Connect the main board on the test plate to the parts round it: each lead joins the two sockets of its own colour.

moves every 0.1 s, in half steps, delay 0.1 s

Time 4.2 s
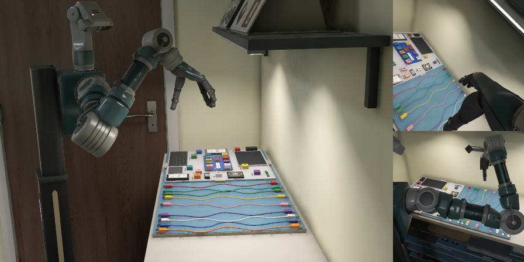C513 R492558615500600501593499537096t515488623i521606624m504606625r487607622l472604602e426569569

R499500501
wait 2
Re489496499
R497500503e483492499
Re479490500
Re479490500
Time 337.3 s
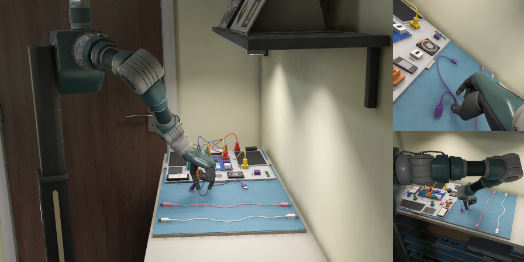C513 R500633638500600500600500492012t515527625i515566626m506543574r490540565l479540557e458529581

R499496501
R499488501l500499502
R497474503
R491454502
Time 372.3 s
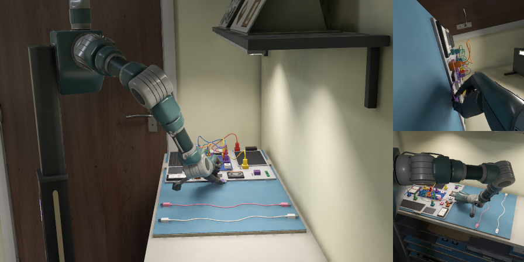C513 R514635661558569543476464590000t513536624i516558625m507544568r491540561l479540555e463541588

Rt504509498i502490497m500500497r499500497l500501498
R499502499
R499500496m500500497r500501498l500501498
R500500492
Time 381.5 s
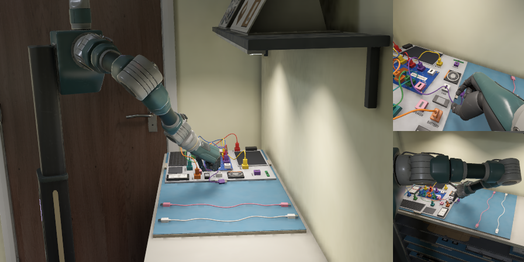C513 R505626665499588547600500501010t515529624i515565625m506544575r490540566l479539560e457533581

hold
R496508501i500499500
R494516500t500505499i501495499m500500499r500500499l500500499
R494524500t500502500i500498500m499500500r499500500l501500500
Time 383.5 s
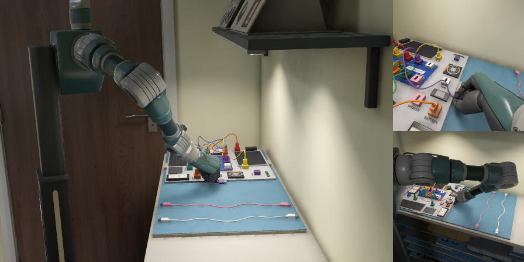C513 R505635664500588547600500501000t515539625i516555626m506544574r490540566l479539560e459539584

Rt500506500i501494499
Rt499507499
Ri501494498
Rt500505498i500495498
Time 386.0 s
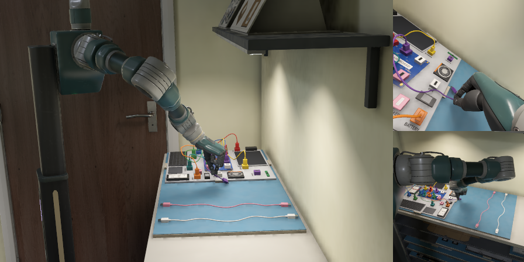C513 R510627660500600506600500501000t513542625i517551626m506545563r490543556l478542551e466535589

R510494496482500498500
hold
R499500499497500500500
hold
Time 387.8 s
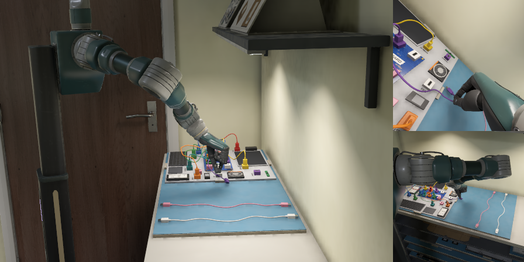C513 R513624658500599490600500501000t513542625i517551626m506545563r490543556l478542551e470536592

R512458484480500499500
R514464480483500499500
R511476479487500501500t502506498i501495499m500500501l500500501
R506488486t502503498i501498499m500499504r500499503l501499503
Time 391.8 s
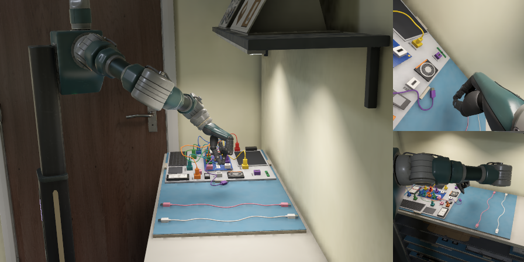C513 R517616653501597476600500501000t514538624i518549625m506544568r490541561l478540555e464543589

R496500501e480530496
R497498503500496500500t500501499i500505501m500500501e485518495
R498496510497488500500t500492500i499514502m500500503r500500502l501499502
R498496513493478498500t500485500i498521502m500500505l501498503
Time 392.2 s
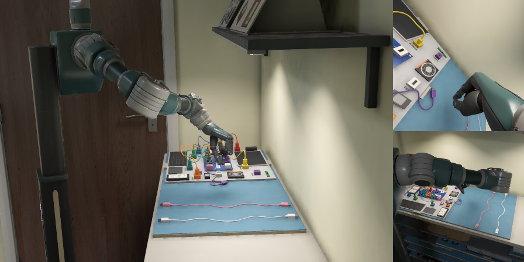C513 R517616653501597476600500503000t514538624i518550625m506544569r490541561l478540555e461548589

R498498513492470497500i497520501m500500505l501499504
R498500510492464497500t501492500i498511498r500500502l500500502
R497502508493462495500t501498500i500503498r500500502
R495504510492464494500i500500499r500500502l500500501
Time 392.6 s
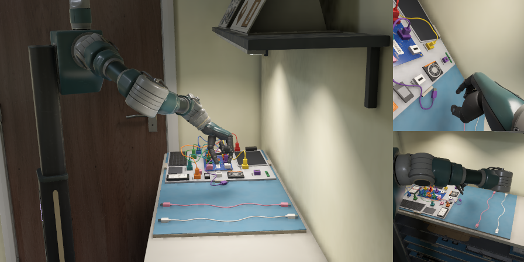C513 R517616655509595471597499526017t514524624i516569626m506544574r490541564l479539559e460547588

R495504510492464494500t500501500i499500500
R495504510492464494500
R494506505493464493500
R496506504493464493500t500501500
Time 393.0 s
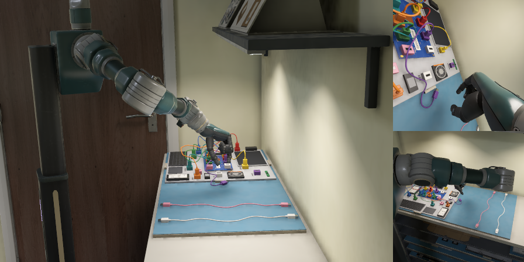C513 R517616657521593470587497550016t514525624i515569626m506544574r490541565l479539560e459545586

R496506504495462494500
R494506503495462494500
R494506503495464491500
R494506503496464490500
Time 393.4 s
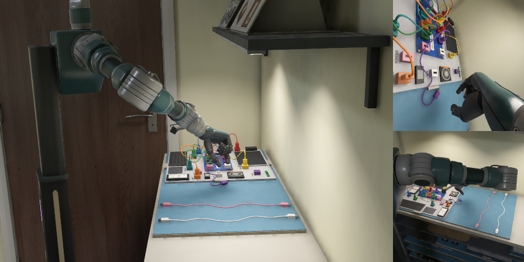C513 R517618657534590473570495571016t514526624i515569626m506544574r490541565l479539560e456541583

R494508503498464491500t501501501
R494508500498464491500
R497506500498464491500
R496506501498464491500
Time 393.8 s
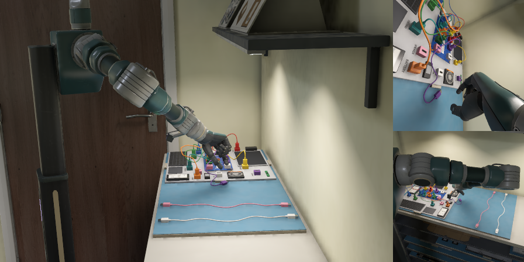C513 R517620658546587481548493587015t515527625i515569626m506544574r490541565l479539560e454538581

R496506501499464490500
R494506500499464490500
R497506497499464490500
R497506500502464490500
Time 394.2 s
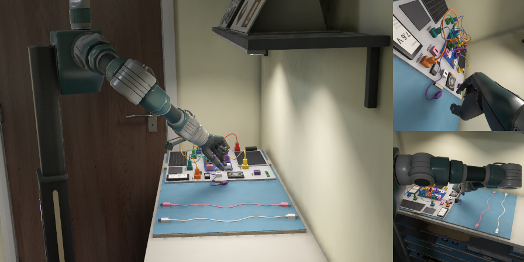C513 R517621658555583494524492597015t515527625i515569626m506544574r490541565l479539560e452536579

R497508500502464490500
R496508498502464490500
R496508498503462492500
R497510497502464493500
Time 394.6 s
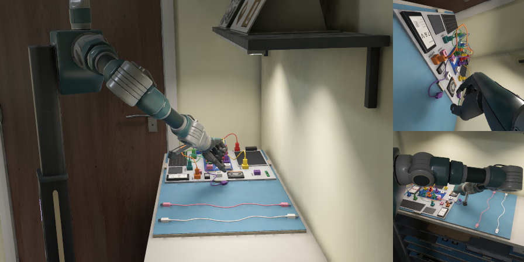C513 R517622658561579510497490599015t515527625i515569626m506544574r490541565l479539560e450537578

R500508497503464492500
R500506500505464490500
R499508499506464492500
R497508500506464492500
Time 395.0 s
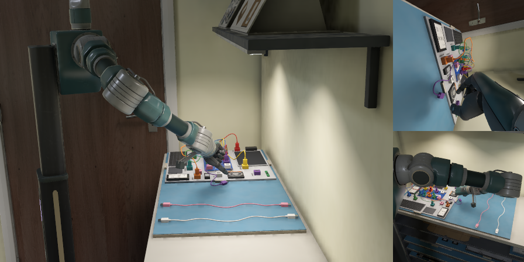C513 R517624658561574528470488595015t515527625i515569626m506544574r490541565l479539560e447542578

R499508499506464492500
R500508500506466495500
R500508500506468495500
R500508500504472496500
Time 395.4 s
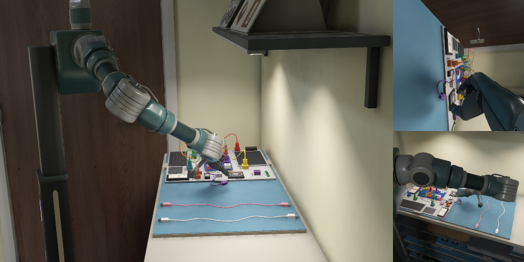C513 R517626658555570546447486584015t515527625i515569626m506544574r490541565l479539560e448549581

R499508499504476496500
R499508501503484497500
R497510503501490499500
R497506503
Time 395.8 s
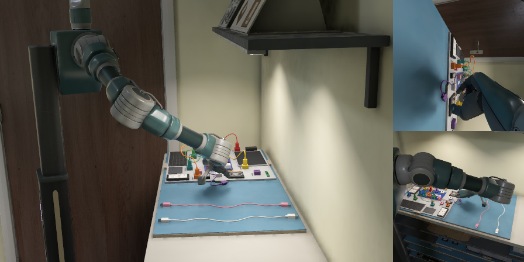C513 R517628658549567556434485574015t515527625i515569626m506544574r490541565l479539560e450554584

hold
hold
R494512500
R490524498499500499500
R489530499
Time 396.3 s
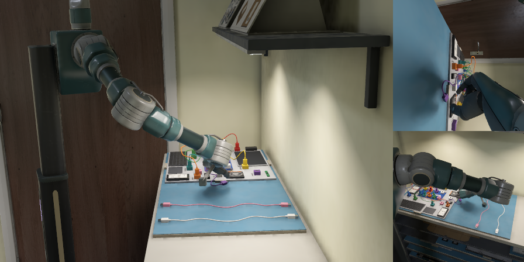C513 R517629658548567557434486573015t515527625i515569626m506544574r490541565l479539560e450555585

R492526500
R496518501
R497512503
hold
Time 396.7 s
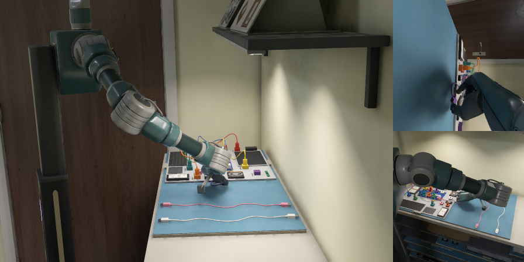C513 R516635658549567557433486573015t515527625i515569626m506544574r490541565l479539560e450559587

R497500500
hold
Rt501505500i500496500
hold
Rt501505500i500496500
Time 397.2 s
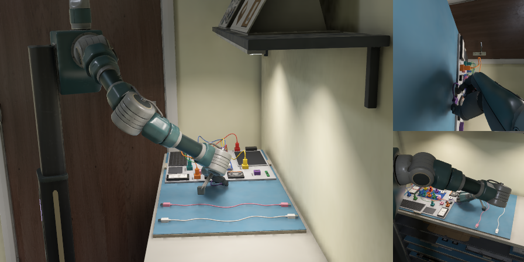C513 R516636657549567557434486573014t514528625i515569626m506544574r490541565l479539560e450559587

R497500503t501506500i500496500
Rt500505500i500496500
Rt500506500i500496500
Rt501506499i501495500
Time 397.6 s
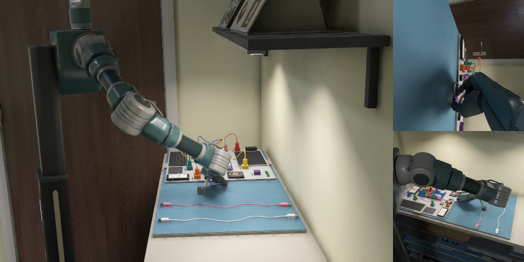C513 R516636657549567557434486573005t514533625i515564626m506544574r490541565l479539560e450559587

Rt501504499i500497499
Rt502508497i501492497m500500498r500500499l500500498
Rt502508497i501491497m500500497r500500497l501500497
Rt501505498i501494498
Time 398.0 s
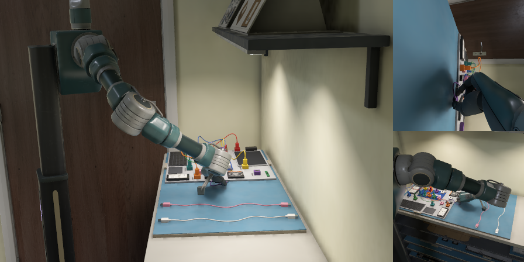C513 R516636658549567557434486573003t514535625i515562626m506544574r490541565l479539560e450559587

Rm500500497r500500497l501501497
Rm500500497r500500497
Rm500500497
Rm500500497r500501498l500501498
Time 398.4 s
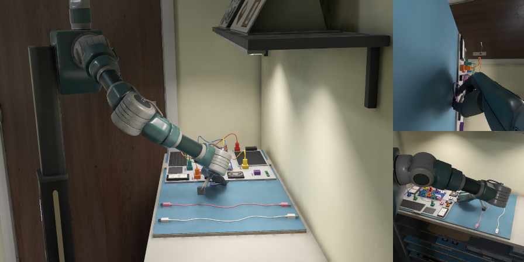C513 R516636658549567557434486573003t514535624i516562625m506544570r490541561l479540556e450559587

hold
hold
R500478497500508500500t502508498i501492498m500500498
R503454492498516504500t502509498m500500498r499501498l500500499
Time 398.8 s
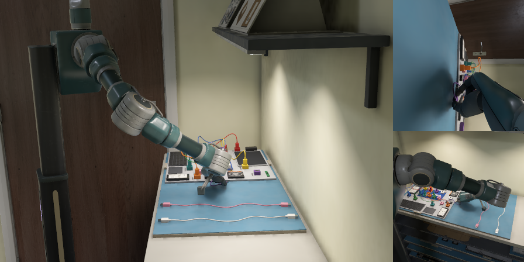C513 R516636658549567556434486574003t514535624i516562625m506544568r490542560l479541554e450559587

R511434479495524507500m500500497
R520426471493530507500t501509498l500501498
R527428465493534507500
R533434465495536507500
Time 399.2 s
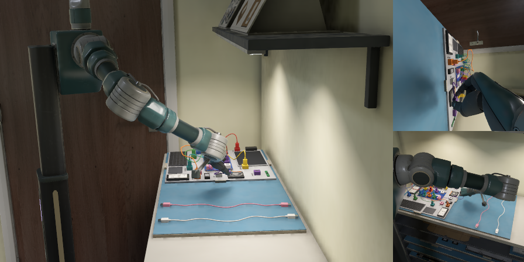C513 R519624653554570546447486583003t515535625i516562626m506544565r490542558l478541553e448547581

R536444468498536507500
R538452474500536506500
R538460479501536504500
R538464482504536504500
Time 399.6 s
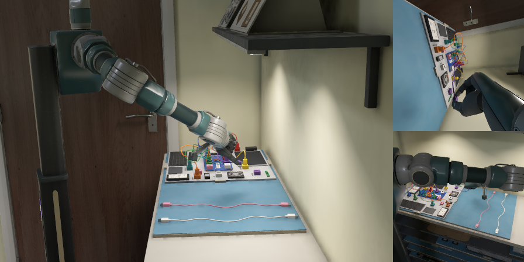C513 R528612645560575528474486595003t515535625i516562626m506544564r490542558l478542552e448534577

R536468489508536506500
R537472496511534506500
R534478505514534506500
R532482509515532508500
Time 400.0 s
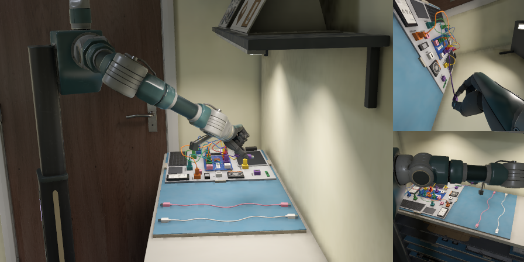C513 R536606643562576517499479598003t515535625i516562626m506544564r490542558l478542552e448531576

R529484514516532509500
R529486520518530508500
R527490524519528510500
R524492527521528511500
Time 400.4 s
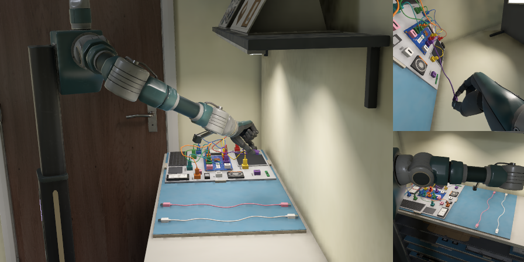C513 R543603645560579513523467592003t515535625i516562626m506544564r490542558l478542552e449534577

R521494529521528511500
R517498533520526514500
R515500538522524515500
R513500539522524515500
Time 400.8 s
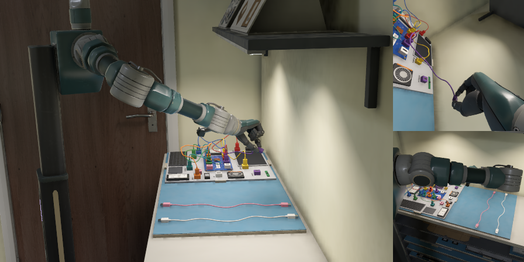C513 R547603651555583514544458579003t515535625i516562626m506544564r490542558l478542552e451538579

R511506539522524518500
R508506539522522518500
R506508540520522520500
R504510540520522520500
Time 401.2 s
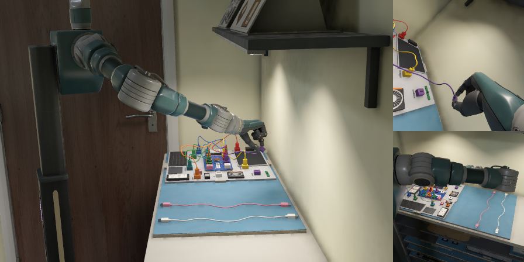C513 R549604659546587519562453563003t515535625i516562626m506544564r490542558l478542552e456542583

R502512538520522522500
R501516537519520524500t500508497m500501499r500500499
R499516535517520522500e523512522
R498518534516520524500
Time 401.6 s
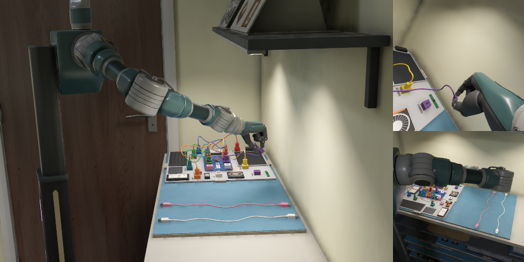C513 R550608667535590526578457546003t515535625i516562626m506545564r490542557l478542552e460546587

R498520528514522525500
R497522527513522526500
R496524522511522528500
R496524520511522528500
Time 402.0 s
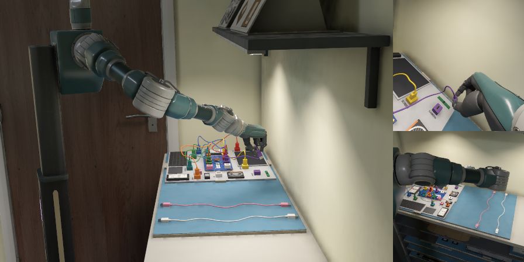C513 R550613673522592531590469529003t514535624i516562626m507545563r490542557l478542552e464549592

R496526514510522526500
R498528510507522526500
R498524507506520524500
R498520504505516520500
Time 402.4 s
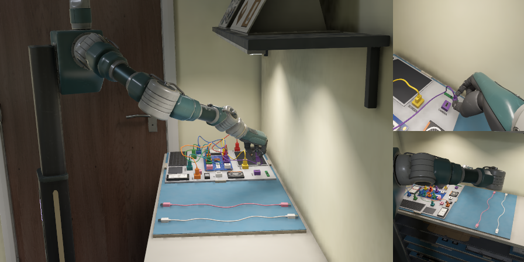C513 R549619676509593535598486512003t514535624i516562626m507545563r490542557l478542552e468551597

R499516501503514516500
R497512500502510511500
hold
hold
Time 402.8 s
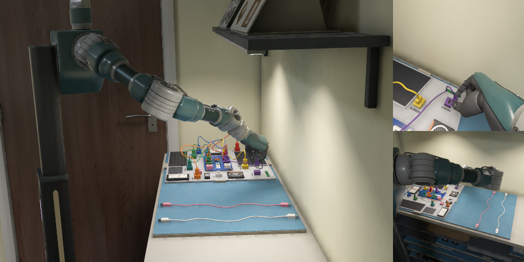C513 R549622676502593537600497503003t514535624i516562626m507545563r490542557l478542552e470553599

hold
R497498508500504497500
R498500515500506497500
R497502521500508497500
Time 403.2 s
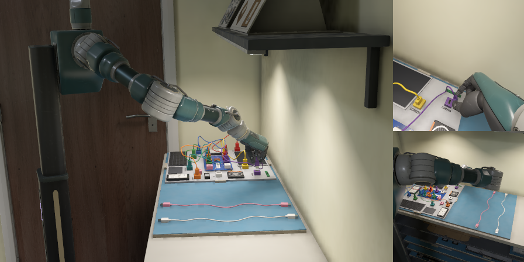C513 R549622677503593538600496502003t514535624i516562626m507545563r490542557l478542552e470553600

R499502520500510497500
R496506520502510496500
R498510515502510496500
R498508510500508497500
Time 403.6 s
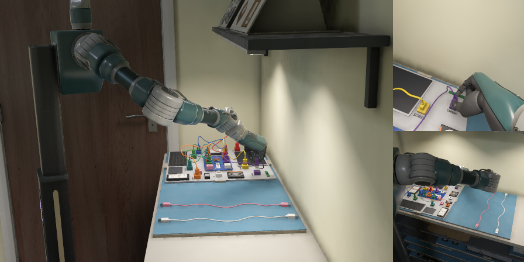C513 R550623681507592538600494495003t514535624i516562626m507545563r490542557l478542552e470557602

R497508505
hold
R497504500
R497502500
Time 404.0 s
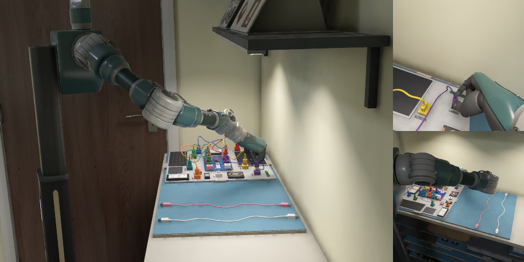C513 R550625682509592538599493492003t514535624i516562626m507545563r490542557l478542552e469559604

R496502501
hold
R497500503499500499500
R497500500489498499500
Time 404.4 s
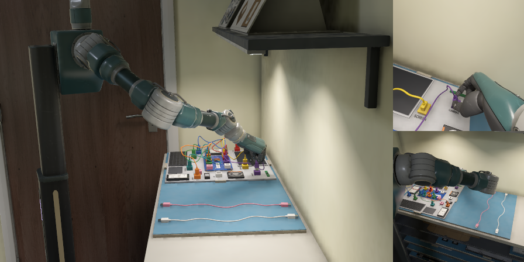C513 R550625682509592537599493492003t514535624i516562626m507545563r490542557l478542552e469560604

R497500497480496499500e515490511
R497500497475496499500
R499500496473496500500
R499500496473496500500
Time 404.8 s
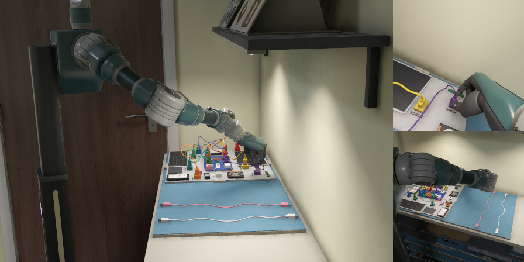C513 R550626681509597525600492496003t514535624i516562626m507545563r490542557l478542552e471558606

R497500494475496499500
R497500497485496498500
hold
hold
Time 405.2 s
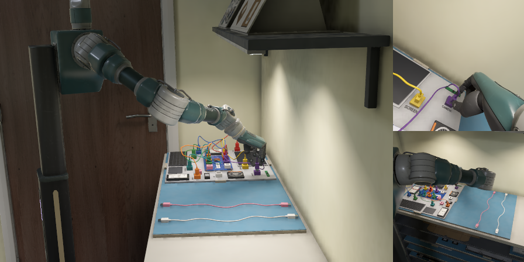C513 R550626679509599511600491500003t514535624i516562626m507545563r490542557l478542552e474558608

hold
R496500501500502500500
R496500501501504499500
R496502501500504497500
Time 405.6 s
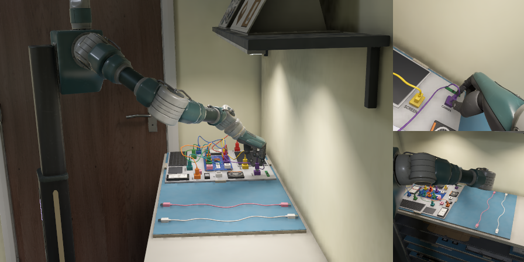C513 R550626679509599511600491499003t514535624i516562626m507545563r490542557l478542552e474558608

R496502501500502497500t502508498i501491497
R499504501t502509498i501489497
R499504501500500503500t502511497i502488496r500501499
R499504501t501513496i502487496l500500499
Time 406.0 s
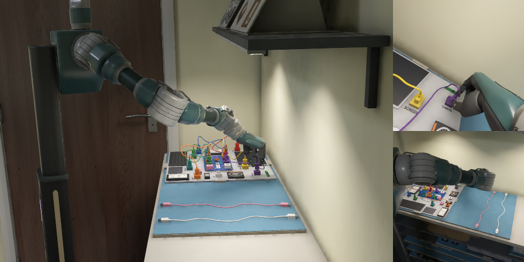C513 R550626679511599512599489498003t515535624i515561625m507545563r490542557l478542552e473559608

Rt501515495i502485495
Rt501517494i502484494m500500499
Rt502518494i503483494
Rt503521492i504479492
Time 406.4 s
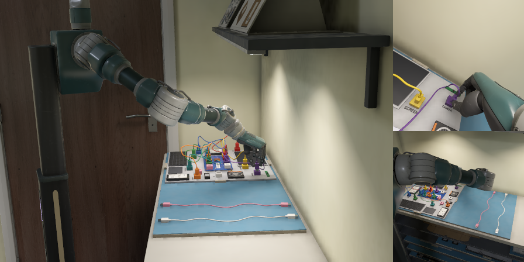C513 R550627679509599512600491498002t515536624i515561625m507545563r490543556l478542551e474559609

R499502501500498503500t504531486i506470486m500500501
R500500500503496506500t504533484i506467484
R500502500i505467483
R497504500t504533483m500500499
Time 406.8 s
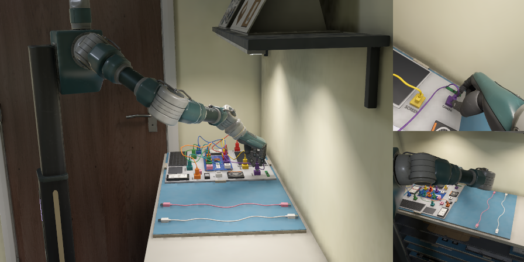C513 R550626679507599513600493499002t515536624i516560625m507545563r490543556l478542551e474558609

R496508501
R496514501500500497500
R496516501
R496518501499500499500
